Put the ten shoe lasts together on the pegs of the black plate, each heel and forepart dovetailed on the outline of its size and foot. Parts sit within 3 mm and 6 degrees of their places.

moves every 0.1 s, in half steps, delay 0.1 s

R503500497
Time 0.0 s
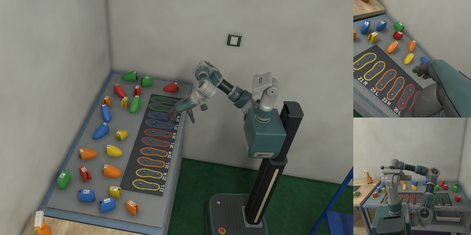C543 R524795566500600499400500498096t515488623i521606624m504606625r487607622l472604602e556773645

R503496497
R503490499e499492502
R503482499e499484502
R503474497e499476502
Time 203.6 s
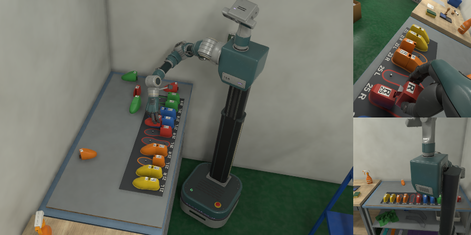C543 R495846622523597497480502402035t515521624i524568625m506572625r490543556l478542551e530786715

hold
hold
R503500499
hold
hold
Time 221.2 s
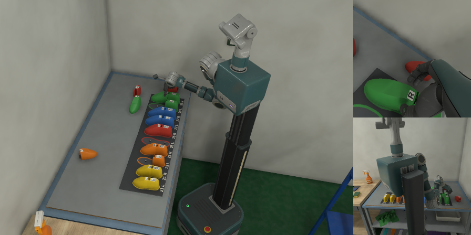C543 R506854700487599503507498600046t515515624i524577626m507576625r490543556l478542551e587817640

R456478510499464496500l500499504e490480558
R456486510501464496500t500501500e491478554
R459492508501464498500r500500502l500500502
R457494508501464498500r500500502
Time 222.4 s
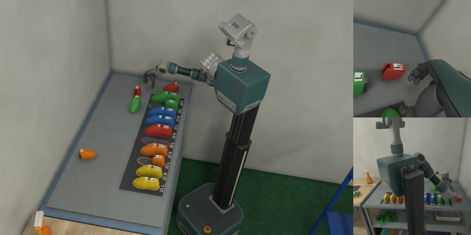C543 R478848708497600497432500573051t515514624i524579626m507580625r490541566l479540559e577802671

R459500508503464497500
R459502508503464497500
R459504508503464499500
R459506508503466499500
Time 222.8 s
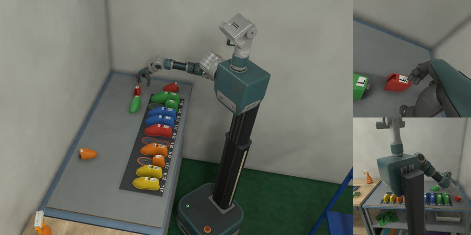C543 R469848710500600498414501551051t515514624i524579626m507580625r490540566l479539560e570795679

R461508509504466499500
R469512508504472499500
R480514503503482499500
R489508500500490500500
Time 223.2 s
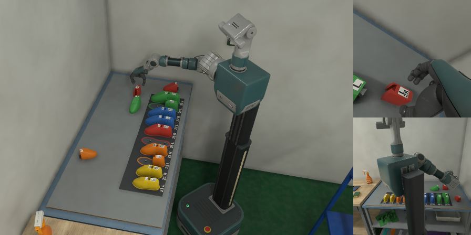C543 R460851713502600501404502529051t515514624i524579626m507580625r490540566l479539560e562790684

hold
hold
hold
R501520496502502501500
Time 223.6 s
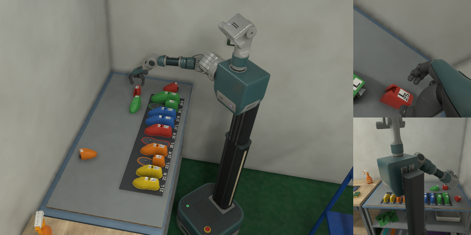C543 R459852713502600501403502524051t515514624i524579626m507580625r490540566l479539560e560789685

R499542497
R499552497
R499550497t500503500i500497500m500497500
R503542497t500509500i500491500m500492500
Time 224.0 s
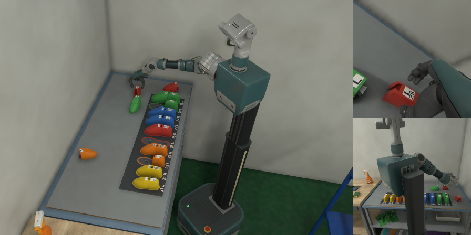C543 R459859713502600501403501525051t515514624i524579626m507580625r490540566l479539560e558792682

R503526497t500512500i500487500m500488500
R501512496t500511500i500487500m500488500
Rt500504500i499498500m500493500
R503502499500500500500t501514497i499495498m499497498r500500499l500500499
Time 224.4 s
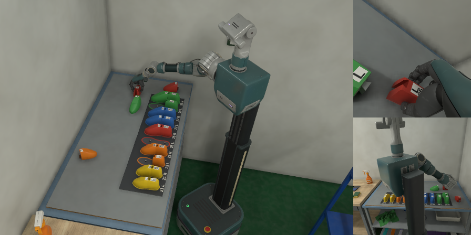C543 R459866713502600501403501525035t515520625i525570626m507571626r490540566l479539560e556794681

R503504499t503528492i498489496m499492496r500500497l500500497
Rt504537486i498483494m499486493
R501498496t504535487r500500497l501500497
R501484496t504535487i497479494m500483494r500500497l501501497
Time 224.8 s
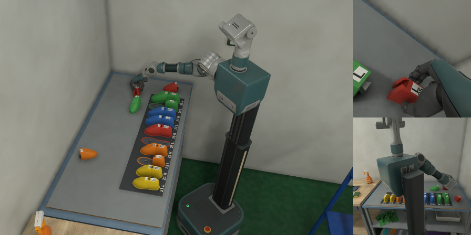C543 R459866713501600501403501525033t515523624i524570625m506570625r490540564l479539557e556794681

R501460498
R501424498r500500497l500500498e513470524
R504402495502502501500r500500497l500500498e519464528
R516414491500516500500e526478516
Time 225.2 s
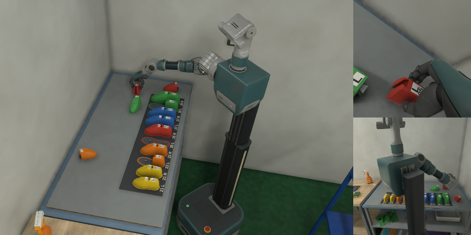C543 R459858713501600501403501525032t515523624i524570626m507570625r491540561l479540554e559791683

R529440489498530499500r500501497l500501498
R535464491499536502500
R535478491500538500500
R536488490500538500500r499501499l500501499
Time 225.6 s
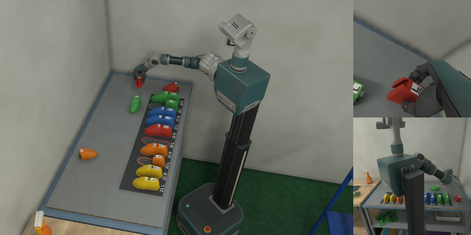C543 R464843712501600501410500543032t515523624i524570626m507570625r491541557l479540552e567790684

R536492490500538500500
R536494490500536500500
R534496489500536500500m499483493r500501499
R535498491500538500500
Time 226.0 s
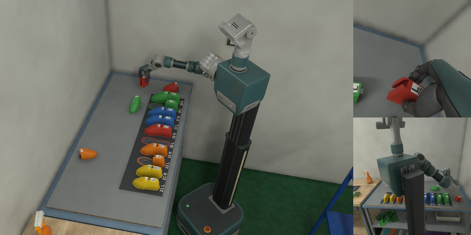C543 R472841710500600501426499567032t515523624i524570626m507570625r490542557l478541551e573796678

R535498491501538498500
R535498491501536498500
R536500490500536500500e503518480
R535500491500536500500e501516481
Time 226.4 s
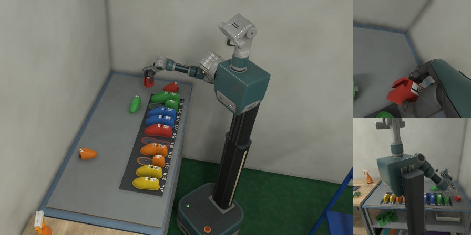C543 R480841709501600502448499585032t515523624i524570626m507570625r490542556l478541551e575801672

R535500491499538497500e497518480
R535500491501538498500e495518479
R535502491500536500500e495518479
R535502491500536500500e495518479
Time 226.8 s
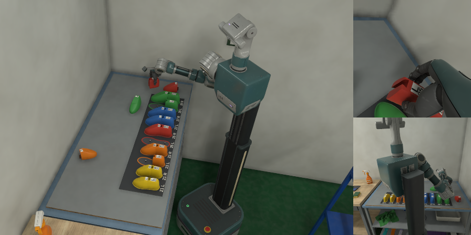C543 R487841708501600502474499597032t515523624i524570626m507570625r490542556l478541551e576805668

R537502492501538498500e492518480
R535504491501538498500e490518479
R533508491500536500500e490516479
R528512493500528500500
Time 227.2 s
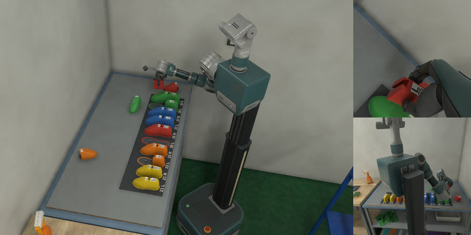C543 R495842706501600502502498600032t515523624i524570626m507570625r490542556l478541551e575809662

R521512495500520500500
R512508496501510498500
hold
hold
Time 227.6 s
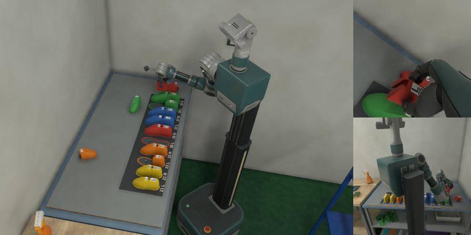C543 R500845705502600502518498598032t515523624i524570626m507570625r490542556l478541551e575812659

R499498497500500500500
hold
B502504500
B507511500
R501496496500500500500 B513520500
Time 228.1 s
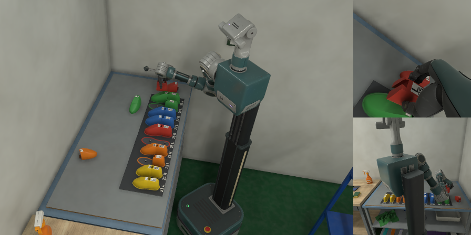C543 R500845705502600502518498598032t515523624i524570626m507570625r490542556l478541551e575812658

Rt505535487 B518528500
R499496491 B522535500
B526541500
B530547499
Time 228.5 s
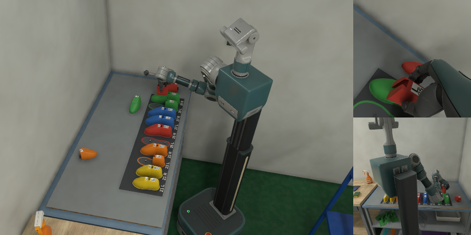C543 R501845691502600501518498598032t515523624i524570626m507570625r490542556l478541551e576812645

B532551499
B534554499
B535556500
B537557499
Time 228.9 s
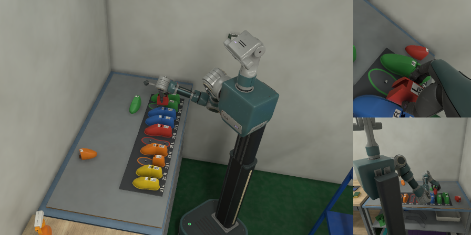C543 R502845666502600502519498598032t515523624i524570626m507570625r490542556l478541551e577812619

B537557499
B536556499
B534554500
B532551500
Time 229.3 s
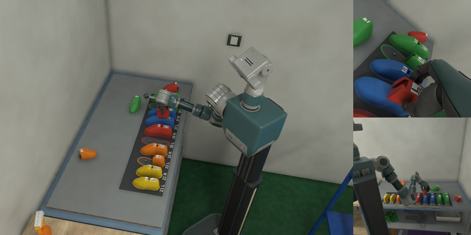C543 R504845636502600502519498598032t515523624i524570626m507570625r490542556l478541551e579812590

B529546499
B526540499
B522534500
B517527500
